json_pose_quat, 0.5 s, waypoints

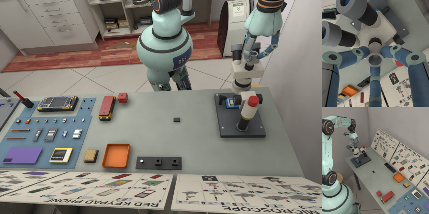R 485 -78 1116, 0 2 -100, 87 -50 -1, 22, tips 0 -19 146, 17 9 146, -16 9 146. Base. Camera 682 -597 1514, -52 33 -79, 67 74 -13
{"arm": {"position": [0.485, -0.078, 1.116], "rotation": [0.009, -0.865, -0.502, -0.004], "gripper": 0.022, "thumb": [0.000, -0.019, 0.146], "index": [0.017, 0.009, 0.146], "middle": [-0.016, 0.009, 0.146]}, "base": [0.000, 0.000, 0.000]}

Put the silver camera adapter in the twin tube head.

{"arm": {"position": [0.485, -0.078, 1.112], "gripper": 0.007, "thumb": [0.000, -0.009, 0.141], "index": [0.003, 0.000, 0.139], "middle": [-0.003, 0.002, 0.140]}, "base": [0.001, 0.000, 0.000]}
